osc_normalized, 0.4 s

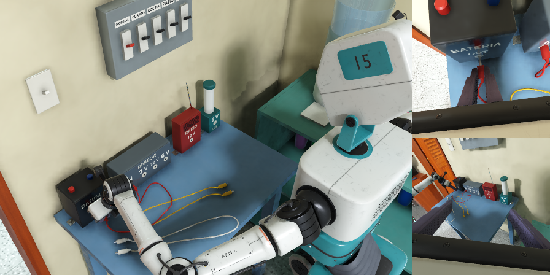R 302 -323 394, 58 71 -39, 60 -70 -39, 128. L 573 496 49, 45 4 -89, 7 -100 -1, 14. Base. Camera -209 812 1111, 52 -52 -68, -69 -72 1

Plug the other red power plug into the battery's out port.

[0.000, 0.000, 0.000, 0.000, 0.000, 0.000, -1.00, 0.084, 0.008, -0.002, 0.000, 0.000, 0.000, 0.99, 0.000, 0.000, 0.000]
